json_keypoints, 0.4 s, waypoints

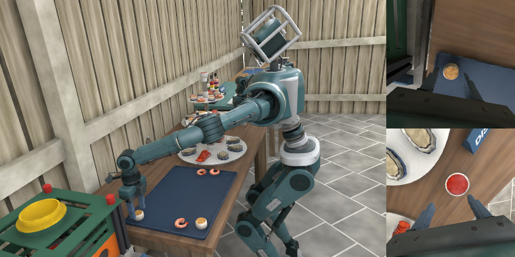R 276 -377 869, 1 1 -100, -70 -71 -2, 78. L 440 618 820, 1 0 -100, 0 -100 0, 53. Base. Camera -142 1332 1446, 39 -85 -35, -92 -38 -10
{"right": {"points": [274.8, -379.1, 988.7, 310.1, -342.5, 869.5, 241.2, -412.1, 868.0]}, "left": {"points": [439.6, 617.9, 939.9, 440.5, 581.4, 819.9, 440.4, 654.8, 820.0]}, "base": [0.0, 0.0, 0.000]}

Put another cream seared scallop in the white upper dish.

{"right": {"points": [274.8, -378.9, 989.4, 310.2, -342.1, 870.3, 241.6, -412.1, 868.6]}, "left": {"points": [439.3, 618.7, 927.3, 440.3, 581.1, 807.6, 440.8, 654.5, 807.0]}, "base": [-0.3, -0.2, 0.000]}
